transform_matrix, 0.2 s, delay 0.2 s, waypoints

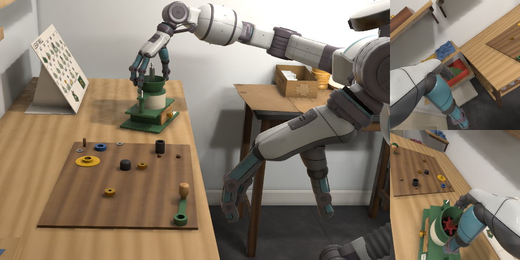R 782 -499 164, 0 -1 -100, 75 66 0, 108, tips 21 -6 153, 34 122 154, 9 123 154. L 546 602 289, 0 0 -100, -100 0 0, 119, tips 21 13 152, 30 -130 154, 6 -130 154. Base. Camera 714 1248 665, -5 -93 -37, -100 4 5
right matrix: -0.657 0.754 0.004 0.782 0.754 0.657 -0.011 -0.499 -0.011 -0.004 -1.000 0.164; gripper: 0.108; thumb: 0.021 -0.006 0.153; index: 0.034 0.122 0.154; middle: 0.009 0.123 0.154
left matrix: 0.000 -1.000 0.000 0.546 -1.000 0.000 0.000 0.602 0.000 0.000 -1.000 0.289; gripper: 0.119; thumb: 0.021 0.013 0.152; index: 0.030 -0.130 0.154; middle: 0.006 -0.130 0.154
base: 0.000 0.000 0.000

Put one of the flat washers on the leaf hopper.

right matrix: -0.657 0.754 -0.004 0.782 0.754 0.657 -0.009 -0.499 -0.004 -0.009 -1.000 0.192; gripper: 0.107; thumb: 0.021 -0.005 0.153; middle: 0.009 0.121 0.154
left matrix: 0.000 -1.000 0.001 0.546 -1.000 0.000 0.001 0.602 -0.001 -0.001 -1.000 0.289
